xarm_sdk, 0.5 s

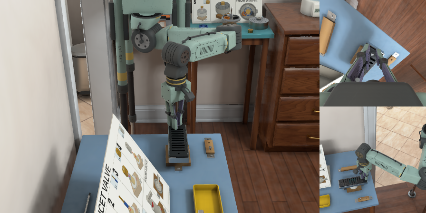R 685 130 910, 0 0 -100, -61 79 0, 16. Base. Camera 1890 156 1674, -86 -6 -51, -6 100 -1
arm.set_servo_cartesian([684.9, 129.8, 909.9, 179.9, 0.1, -142.1])
arm.set_gripper_position(110)
base.move(0.0, 0.0, 0.0)

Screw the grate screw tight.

arm.set_servo_cartesian([692.6, 127.3, 910.7, 180.1, 0.1, -75.3])
base.move(-0.1, -0.1, 0.0)
